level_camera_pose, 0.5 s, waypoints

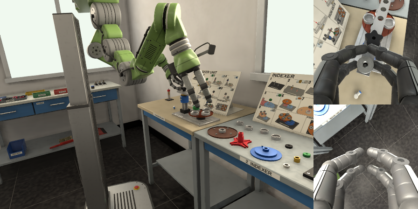R 121 156 590, 33 93 -14, -14 -10 -98, 4, tips 18 -10 147, 18 10 147, -18 10 147, -18 -10 147. L 144 263 1415, 48 71 -51, -73 0 -68, 0, tips 19 9 142, 18 -4 140, -18 -21 146, -18 21 146. Base. Camera 455, -2 26 97, 100 8 0
R530539398533593486486490402004t500500500i500500500m500500500r500500500 L536566604548571449427500432000t500500500i500500500m500500500r500500500 B500500500

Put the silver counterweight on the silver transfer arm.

Ri500500499m500500499 L536567604548571449427501432000t500501500i500499500m500518493r500482493
